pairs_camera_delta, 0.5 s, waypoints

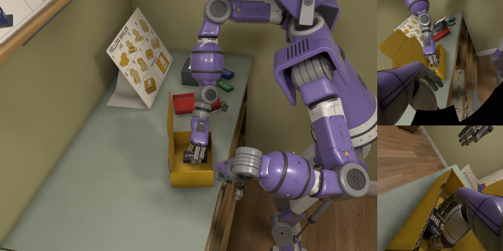R 24 107 1626, -26 76 59, 0 61 -79, 46, tips 14 14 125, 23 75 125, 6 75 126, -10 43 56. L 129 186 1337, 4 79 61, 36 56 -74, 54, tips 15 -13 124, 24 -81 125, 6 -81 126, -10 -40 66. Base. Camera 1921, -4 -79 -61

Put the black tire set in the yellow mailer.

R: position x=+0 y=+1 z=+1 rotation rx=+0.2 ry=+0.0 rz=+0.0 grip=+28 thumb thumb_x=+0 thumb_y=-13 thumb_z=+0 index index_x=+1 index_y=+20 index_z=+0 middle middle_x=+0 middle_y=+17 middle_z=+0 ring ring_x=+0 ring_y=-1 ring_z=+5 | L: position x=+0 y=+0 z=+0 grip=+1 thumb thumb_x=+0 thumb_y=+0 thumb_z=+1 index index_x=+0 index_y=+1 index_z=+0 ring ring_x=+0 ring_y=+0 ring_z=+0 | base forward=+0 left=+0 turn_left=+0.0
